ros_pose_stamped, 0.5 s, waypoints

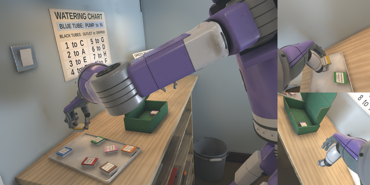R 390 -377 905, -8 -4 -100, 86 50 -9, 46, tips 15 16 125, 24 77 125, 6 77 125, -10 41 66. L 618 139 906, 0 0 -100, -99 -15 0, 31, tips 15 -24 124, 24 -69 125, 6 -70 125, -10 -42 57. Base. Camera 100 700 1241, 39 -87 -30, -92 -38 -11
right_pose: {position: {x: 0.3904, y: -0.3773, z: 0.9051}, orientation: {x: -0.498, y: -0.866, z: 0.037, w: 0.024}}
right_gripper: {position: 0.0463}
right_thumb: {thumb_x: 0.0153, thumb_y: 0.0156, thumb_z: 0.1247}
right_index: {index_x: 0.0240, index_y: 0.0770, index_z: 0.1252}
right_middle: {middle_x: 0.0064, middle_y: 0.0768, middle_z: 0.1250}
right_ring: {ring_x: -0.0101, ring_y: 0.0406, ring_z: 0.0661}
left_pose: {position: {x: 0.6183, y: 0.1387, z: 0.9059}, orientation: {x: 0.757, y: -0.653, z: 0.000, w: 0.002}}
left_gripper: {position: 0.0306}
left_thumb: {thumb_x: 0.0150, thumb_y: -0.0239, thumb_z: 0.1244}
left_index: {index_x: 0.0240, index_y: -0.0692, index_z: 0.1253}
left_middle: {middle_x: 0.0063, middle_y: -0.0697, middle_z: 0.1250}
left_ring: {ring_x: -0.0102, ring_y: -0.0421, ring_z: 0.0568}
base: {forward: 0.0000, left: 0.0000, turn_left: 0.000}

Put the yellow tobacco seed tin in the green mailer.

right_pose: {position: {x: 0.3903, y: -0.3771, z: 0.9050}, orientation: {x: -0.498, y: -0.866, z: 0.037, w: 0.024}}
right_gripper: {position: 0.0461}
right_thumb: {thumb_x: 0.0152, thumb_y: 0.0159, thumb_z: 0.1247}
right_index: {index_x: 0.0232, index_y: 0.0771, index_z: 0.1252}
right_middle: {middle_x: 0.0067, middle_y: 0.0775, middle_z: 0.1255}
left_pose: {position: {x: 0.4997, y: 0.0920, z: 0.9238}, orientation: {x: 0.727, y: -0.686, z: -0.001, w: 0.003}}
left_gripper: {position: 0.0158}
left_thumb: {thumb_x: 0.0157, thumb_y: -0.0362, thumb_z: 0.1214}
left_index: {index_x: 0.0230, index_y: -0.0636, index_z: 0.1241}
left_middle: {middle_x: 0.0059, middle_y: -0.0635, middle_z: 0.1232}
left_ring: {ring_x: -0.0102, ring_y: -0.0419, ring_z: 0.0568}
base: {forward: -0.0001, left: -0.0002, turn_left: 0.000}
